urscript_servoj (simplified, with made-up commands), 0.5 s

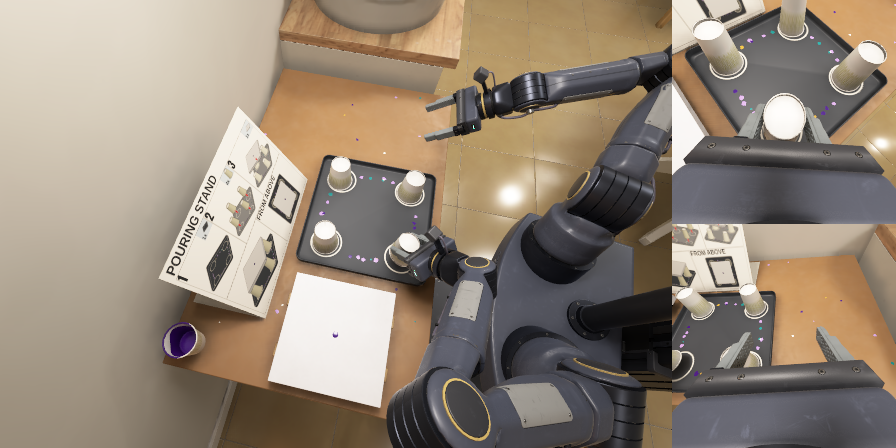R joints 103 54 96 129 80 -28 28, 453 -340 180, 80 19 -57, 24 -97 0, 92. L joints 11 56 46 135 41 -55 105, 406 -21 92, 60 -39 -70, -54 -84 0, 53. Torso joints 514. Base. Camera 471 313 838, 14 -39 -91, -93 -37 2
right: servoj([1.7985, 0.9507, 1.6695, 2.2428, 1.4014, -0.4942, 0.4869])
right: rq_move(42)
left: servoj([0.1952, 0.9841, 0.8068, 2.3522, 0.7111, -0.9580, 1.8386])
left: rq_move(133)
set_torso([0.514])
set_base([0.000, 0.000, 0.0000])

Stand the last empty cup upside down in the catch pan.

right: servoj([1.7960, 0.9505, 1.6689, 2.2437, 1.3974, -0.4956, 0.4921])
left: servoj([0.1997, 1.0271, 0.7830, 2.3477, 0.6615, -0.9788, 1.8516])
left: rq_move(139)
set_base([0.000, 0.000, -0.0001])
